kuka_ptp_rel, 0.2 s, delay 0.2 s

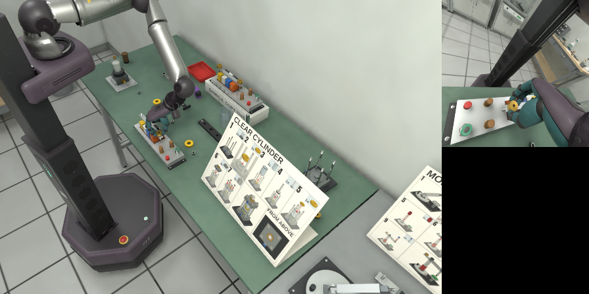R joints 18 94 -54 91 -118 -77 -47, 200 -291 88, -2 1 -100, -64 77 2, 16, tips 14 31 124, 24 63 125, 6 62 125, -10 40 59, -21 40 54. Torso joints 906. Base. Camera -353 -1029 1009, 52 40 -75, 61 -79 0

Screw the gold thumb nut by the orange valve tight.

PTP_REL {A1 6.19, A2 -1.92, A3 2.81, A4 4.06, A5 10.03, A6 -0.35, A7 12.16}
GRIP(1.2)
SET_ring({ring_x 0.1, ring_y 0.8, ring_z -1.2})
SET_little({little_x -0.3, little_y 1.0, little_z -0.4})
